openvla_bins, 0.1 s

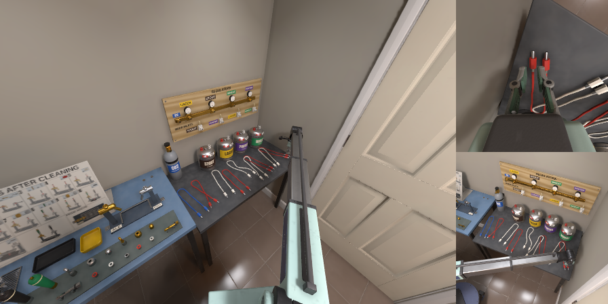R 519 -6 1312, 3 67 74, -44 68 -59, 20. Head -4 38. Camera 865, 0 -79 -62

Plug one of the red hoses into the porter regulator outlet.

128 129 129 128 129 128 53 128 128
